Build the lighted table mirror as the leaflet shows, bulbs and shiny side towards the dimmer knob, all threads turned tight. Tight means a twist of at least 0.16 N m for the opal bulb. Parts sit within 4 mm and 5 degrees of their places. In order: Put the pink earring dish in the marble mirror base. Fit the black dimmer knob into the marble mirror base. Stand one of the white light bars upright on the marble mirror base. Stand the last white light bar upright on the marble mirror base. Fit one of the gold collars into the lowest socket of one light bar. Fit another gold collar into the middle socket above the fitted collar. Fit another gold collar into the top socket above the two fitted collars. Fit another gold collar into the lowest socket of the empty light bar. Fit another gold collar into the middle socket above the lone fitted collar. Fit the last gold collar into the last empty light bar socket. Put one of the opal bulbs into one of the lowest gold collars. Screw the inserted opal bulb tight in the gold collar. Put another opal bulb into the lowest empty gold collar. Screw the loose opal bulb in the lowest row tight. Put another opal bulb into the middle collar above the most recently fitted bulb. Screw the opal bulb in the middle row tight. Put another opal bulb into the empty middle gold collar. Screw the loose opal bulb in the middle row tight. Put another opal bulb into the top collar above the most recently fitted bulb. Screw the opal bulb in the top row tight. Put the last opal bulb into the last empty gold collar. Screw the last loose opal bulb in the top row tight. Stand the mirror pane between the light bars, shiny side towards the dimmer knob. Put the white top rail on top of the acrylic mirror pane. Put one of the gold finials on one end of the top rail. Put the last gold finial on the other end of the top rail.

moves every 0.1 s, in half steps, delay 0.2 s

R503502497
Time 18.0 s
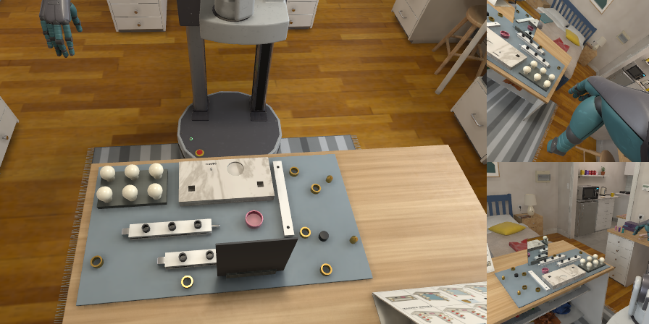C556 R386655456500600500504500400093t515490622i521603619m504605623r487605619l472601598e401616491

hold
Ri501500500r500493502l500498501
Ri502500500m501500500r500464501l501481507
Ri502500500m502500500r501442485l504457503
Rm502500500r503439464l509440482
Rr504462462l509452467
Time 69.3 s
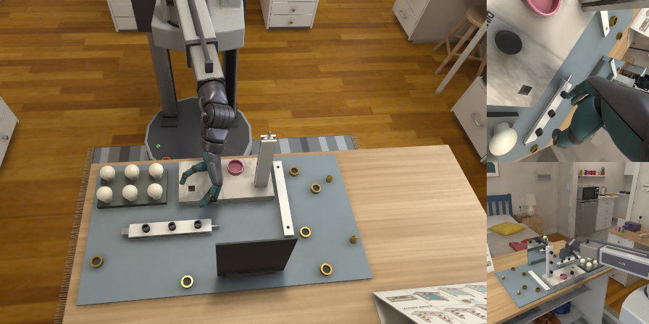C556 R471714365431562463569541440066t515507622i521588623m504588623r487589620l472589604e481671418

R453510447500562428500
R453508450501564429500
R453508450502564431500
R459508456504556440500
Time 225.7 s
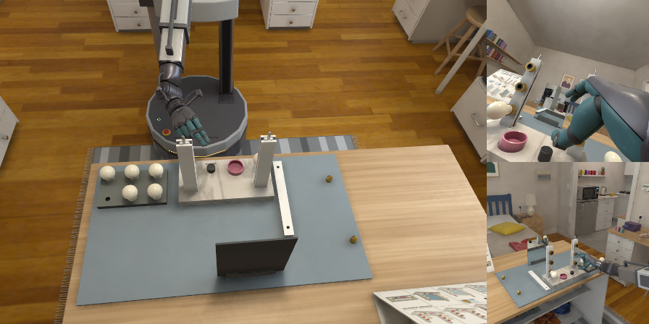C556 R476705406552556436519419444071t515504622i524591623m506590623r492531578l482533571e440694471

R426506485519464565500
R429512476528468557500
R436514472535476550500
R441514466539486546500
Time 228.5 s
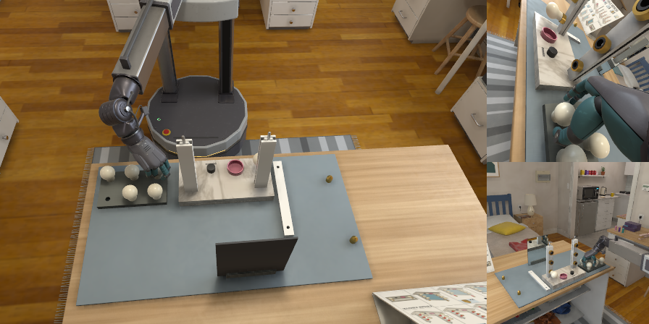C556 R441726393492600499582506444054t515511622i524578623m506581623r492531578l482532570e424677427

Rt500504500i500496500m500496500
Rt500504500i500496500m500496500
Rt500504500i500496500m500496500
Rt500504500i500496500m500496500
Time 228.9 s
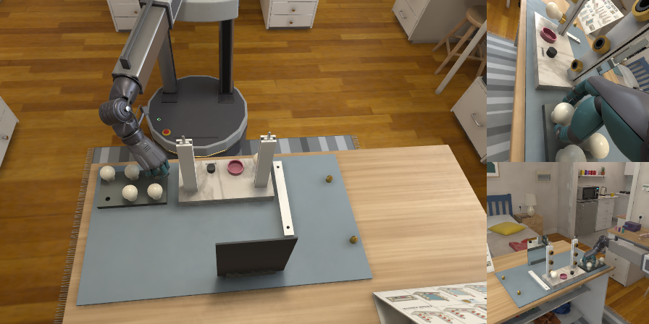C556 R441726393492600499582506444043t515515622i524572623m506575623r492531578l482532570e424677427

Rt500499500i500501500m500496500
Rm500498500
Rt501510498i499496499m500497499r500500499l500500499
Rt501520496i499491499m500494498r500499496l501499496
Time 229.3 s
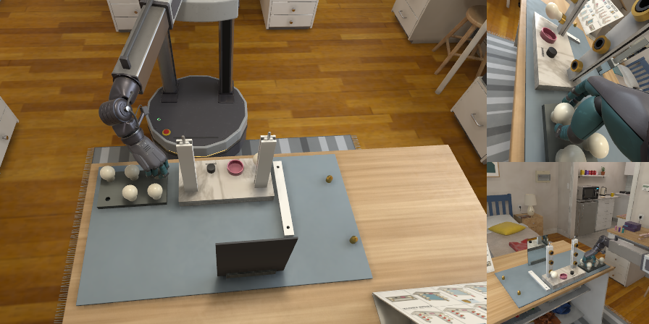C556 R441726393492600499582506444041t515515622i524571623m506571623r492531578l482532570e424676427

Rt501516497i499493499m500495498l502499496
R499500499t501517497i499492499m500493498r500499496l502499496
R499482499r500499496l502500496
R501462499497498500500t501518496i499490499m500491498r500499496l501499496
R511452505486486500500t501519495i499490498r500499496l501499496
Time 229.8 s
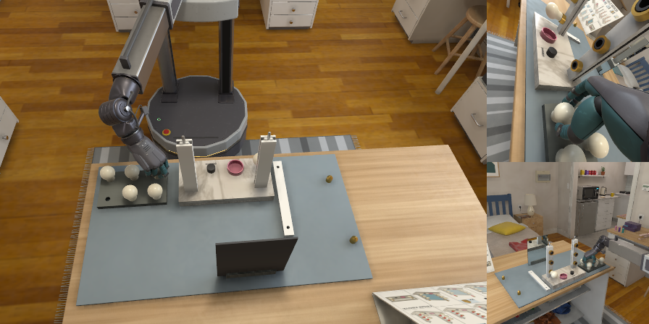C556 R441725393492600499582506444037t515518622i524570623m506571623r492530574l483531565e424675427

R523456516472474504500r500499496l501499496
R530472523458464507500t502520495m499491497r500499496
R536490526446458510500t502521495i498490498m499490497r500499496l500500498
R536502526441460516500t503523494i498488498m500489496r500500496
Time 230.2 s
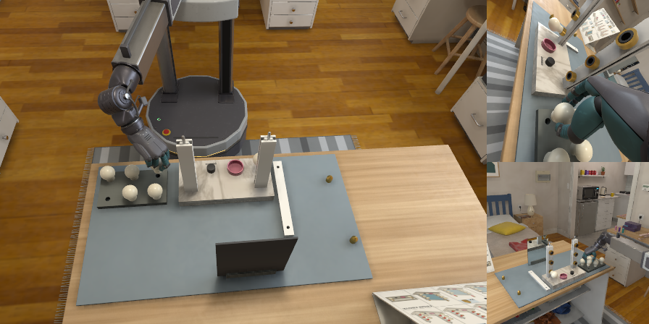C556 R445715395491598482589500455037t515518622i524570623m506570623r492529569l484530560e427669436

R533506526440462520500t503524493m500489496l500501499
R530512526440466526500r500500497l500501499
R529518525439468530500
R526522525440470531500
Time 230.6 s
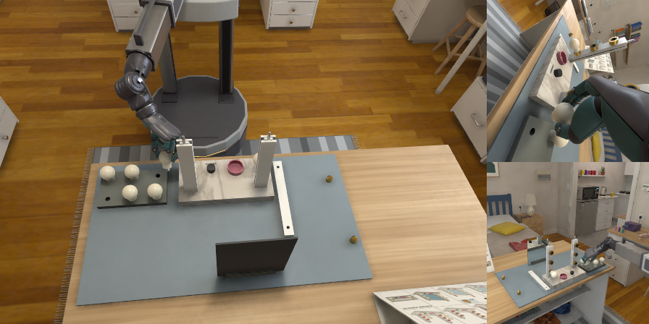C556 R452714400491579440599499484036t515518622i524569623m506570623r492528566l483530558e433675454

R525526523446472528500r499501498
R527526523450476521500
R529524525454480511500
R528522532455486504500
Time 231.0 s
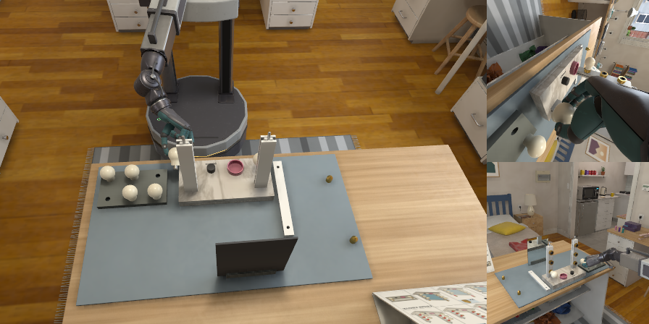C556 R459717405493545411598518502036t515519622i524570623m506570623r492528565l483531557e438687469

R525520538455494501500
R519516535454494508500
R515512522455492518500
R511508497467494518500
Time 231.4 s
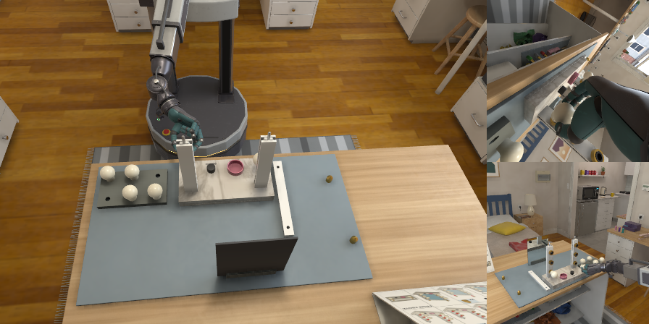C556 R465720412500512401597523503036t515519622i524570623m506570623r492529564l483531557e440701481

R508506477481496512500
R505506469492498506500
R504504473
R501504484
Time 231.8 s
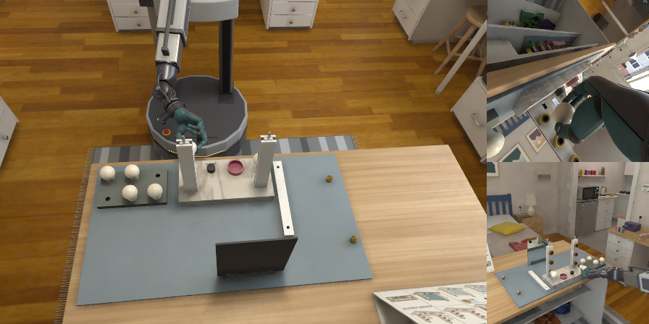C556 R467720411504491400594533500036t515519622i524570623m506570623r492529564l483531557e442706479

hold
Rt501524493r500500498l501500500
hold
R498502496
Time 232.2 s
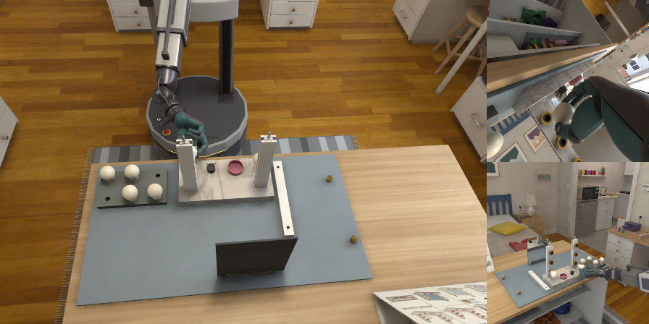C556 R468720408504491401594534500036t515519622i524570623m506570623r492529564l483531557e442706478

R500504483501498501500
R498504470
R498504468
R501504473
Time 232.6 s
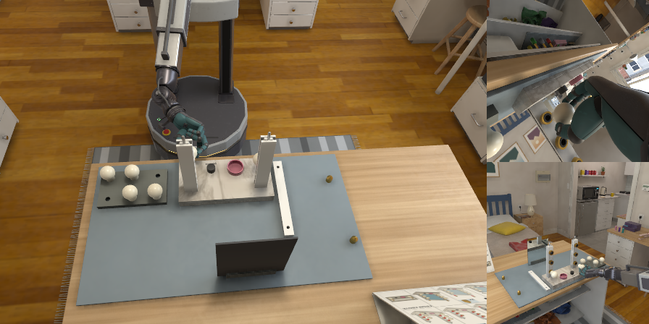C556 R468720406505491401594534501036t515519622i524570623m506570623r492529564l483531556e442706474

R501504479
R500502483503500500500
R500498486507500501500
R500496489510500501500
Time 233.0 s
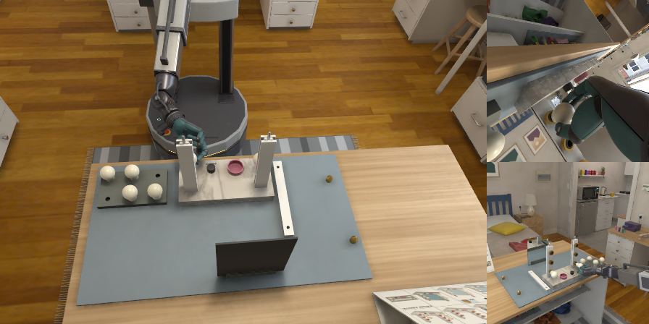C556 R468720401505491400594534501036t515519622i524570623m506570623r492529564l483531556e442706470

hold
R500500494
hold
hold
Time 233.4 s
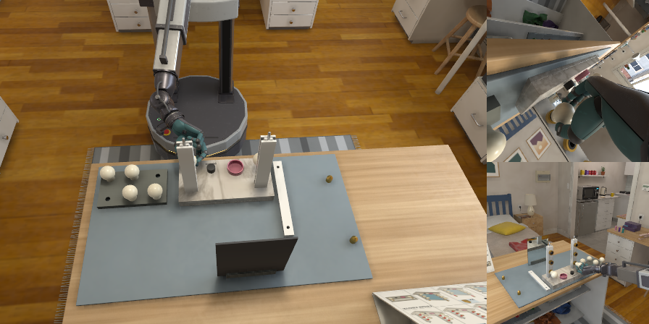C556 R468720399504496400594535503036t515519622i524570623m506570623r492529564l483531556e442704468

hold
R498502496504498482500
R498500496507496457500
R498500496510498432500
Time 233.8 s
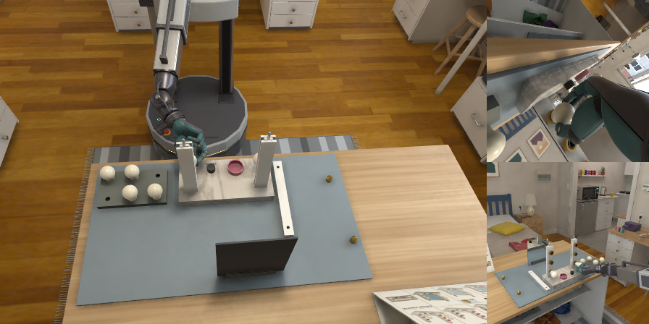C556 R468719399504496400594533503036t515519622i524570623m506570623r492529564l483531556e442704468

R501500496509502412500t503523494i499487497
R500500497509504401500
R500500497507504397500
R499500499507504397500
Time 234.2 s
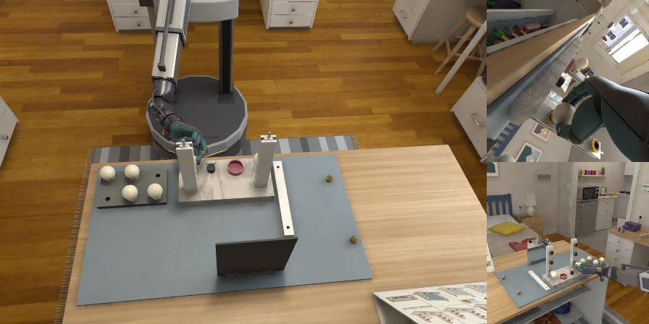C556 R468719399503501400598479503037t513519622i524570623m506571623r492529564l483531556e441716468

R499502499509504395500t505523494
R496502499507504394500
R496504499506504395500
R497504500506502395500
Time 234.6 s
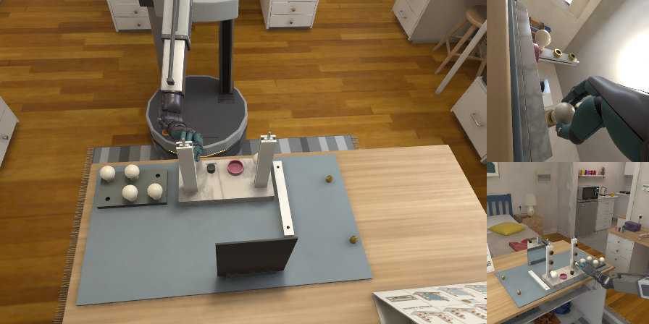C556 R468719399503507400555417496036t514519622i525569623m506570623r492529564l483531556e450729469

R497504500507502394500
R496504499509504395500
R496504499509504395500
R496504499509502395500
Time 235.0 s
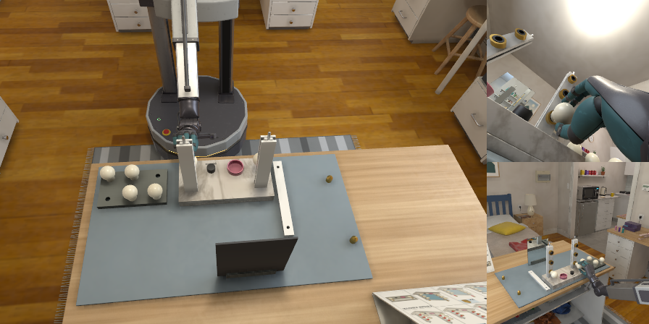C556 R468719399508509401480403489036t515518622i525569623m506570623r492529564l483531556e465733470

R496504499510502396500
R496504499511502395500
R497504497511502395500
R497506497510502399500
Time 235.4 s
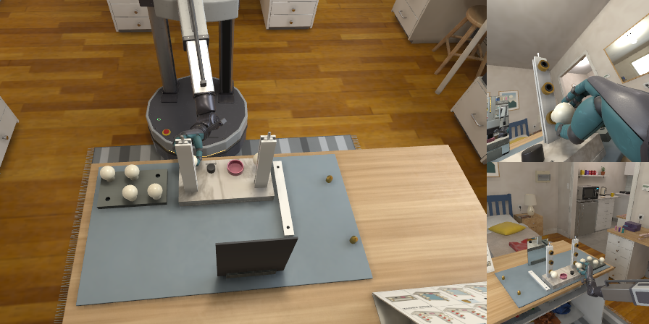C556 R468719399514508401417446484036t515518622i525569623m506570623r492529564l483531556e477723471

R497506500510502408500
R499506499509502426500t505524494i497488497
R499504499507500446500
R497504500503500470500
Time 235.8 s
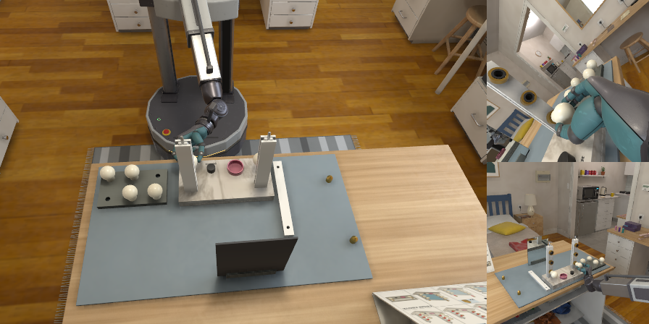C556 R468720399518504402403515482036t514518622i525569623m506570623r492529564l483531556e479710472

hold
R499502499
hold
hold
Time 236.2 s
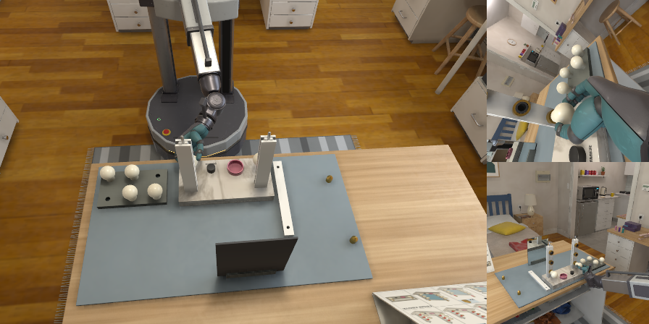C556 R468720399519502402407534483036t515518622i523569623m506570623r492529564l483531556e479707472

Rt503519495i499490498m500491497
Rt501507499i500496499m500497499r500500499
Rt500499500i500501500m500501500r500499500
R497502500500500503500r499500500
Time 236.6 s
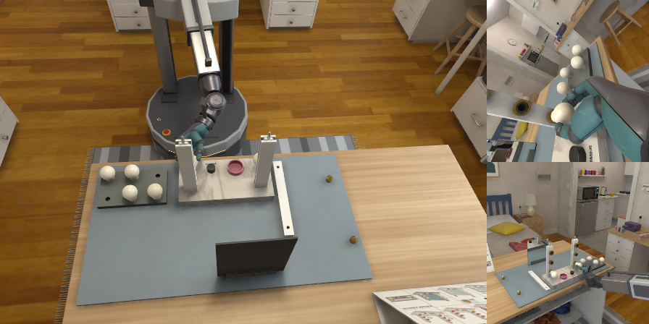C556 R468720399519502402407533483037t515518622i523570623m506570623r492529564l483531556e479707472

R497502500499502518500i500501500m500501500r500501500
R497504503498502540500t501500500i500501500m500501500r500501500
R499502510493500565500t500498500i500503500m500502500r500500499
R498502514491500585500t500495500i500507500m500507500r500500503l500500502
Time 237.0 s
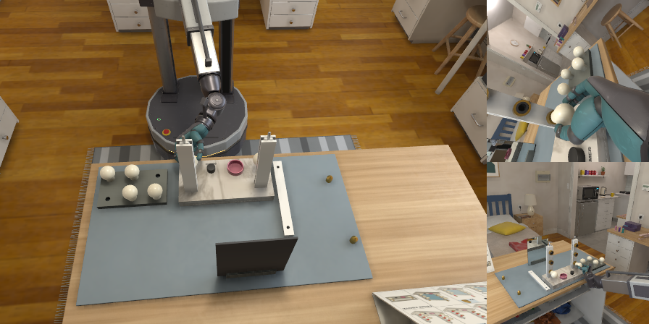C556 R467720400518504402404524483041t515516622i524571623m506572623r492529565l483531556e480710472

R499502513490500598500t500497500i500507500m500507500r499501507l499500508
R500502511489500602500t499500500i500505500r499501506l499500506
R502502507487500604500t499502500l500501509
R501502501489498605500i500501500r500501503l500501506
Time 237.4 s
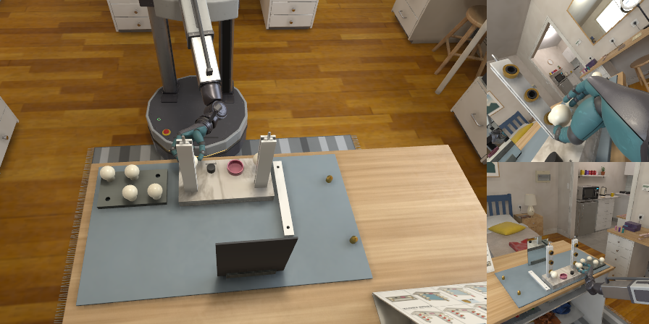C556 R467719403514508401410460484051t516513622i524578623m506579623r492529569l482531561e477724475

R503502497489498605500t500501500i500501500r500501503l500502504
R501504499490498604500r500501503l500501502
R501506499489498602500r500501503l500501502
R501506499489498605500
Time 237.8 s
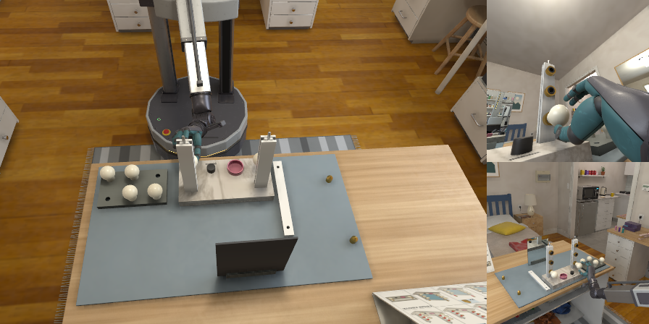C556 R468719403507508401465407490050t515514622i524580623m506580623r492531574l482532567e465733473

R500506497489498605500r500500502l500500502
R500508497490498604500l500500503
R499508499490498604500
R499508499490498604500
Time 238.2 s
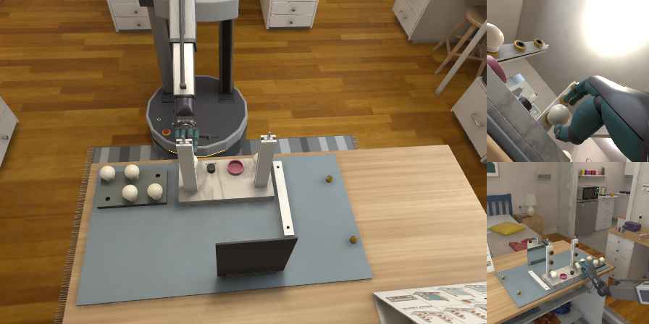C556 R468719403502504400541409498050t515515622i524580623m506580623r492531577l482532569e450731472

R498508493491498605500
R498506487491500605500
R497508483490500601500
R498508482491500594500
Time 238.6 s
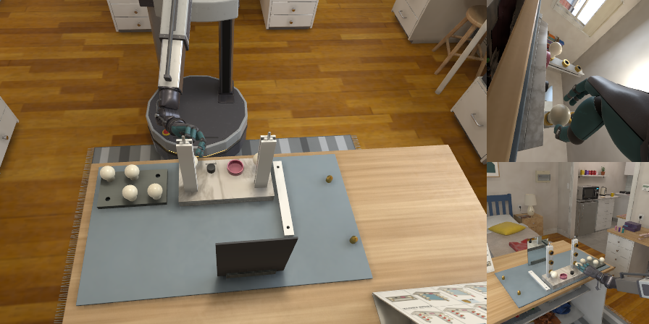C556 R468720403502497400593464503050t515515622i524580623m506580623r492531578l481532571e441718470

R497506483495500575500
R498502487497500552500
R500502492499500527500
R500504497502500510500
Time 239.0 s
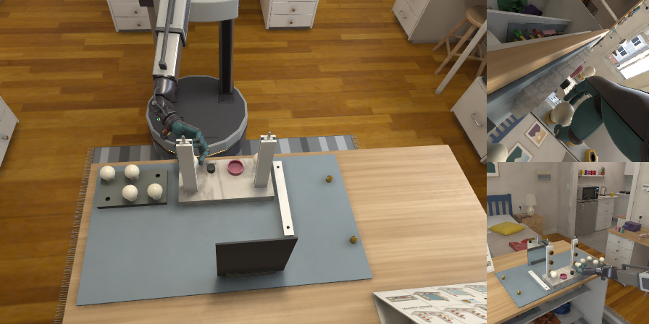C556 R468720399505493400596527503050t515515622i524580623m506580623r492531578l481532571e441707468

R499504499501500501500
hold
Rt500502500i500497500m500498500
R501504499501502499500t500505500i500494500m500495500
